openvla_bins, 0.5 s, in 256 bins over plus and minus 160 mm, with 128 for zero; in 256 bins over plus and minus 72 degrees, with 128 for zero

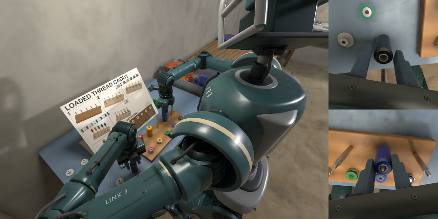R 5 21 835, -1 75 66, 31 -63 72, 27. L -130 227 640, 0 74 67, 84 -36 40, 37. Base. Camera 656, 0 -74 -67

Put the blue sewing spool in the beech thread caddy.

128 130 129 128 128 128 98 128 128 128 128 128 128 44 128 128 128
